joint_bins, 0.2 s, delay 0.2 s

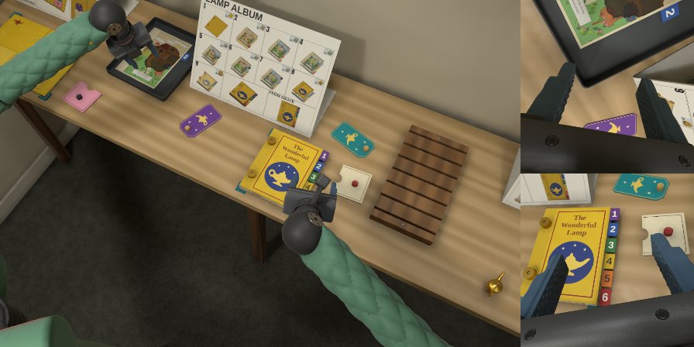R joints 92 61 -80 134 -129 68 63, 712 -189 178, 78 23 -58, 28 -96 0, 80. L joints 86 58 -70 94 -97 92 87, 862 430 141, 26 -6 -96, 76 -60 25, 60. Torso joints 460. Base. Camera 229 -347 1193, 39 25 -89, 49 -87 -3

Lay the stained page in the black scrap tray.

128 128 128 128 128 128 128 186 122 144 132 151 115 97 83 170 128 128 128 128
